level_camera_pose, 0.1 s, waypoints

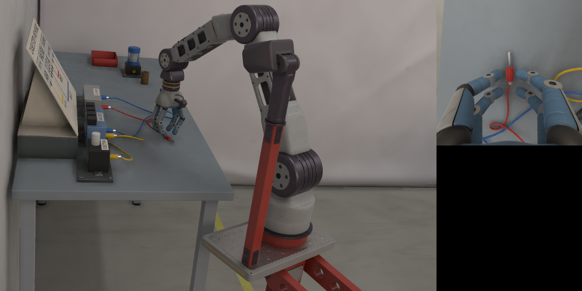R -83 713 1843, 1 100 1, -77 1 -63, 22, tips 19 -19 146, 18 19 146, -18 19 146, -18 -19 146. Base. Camera 1596, 5 38 93, 99 -13 0
R479678711501600501423501437022t500500500i500500500m500500500r500500500 B500500500

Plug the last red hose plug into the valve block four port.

R480683710501600500423500436023
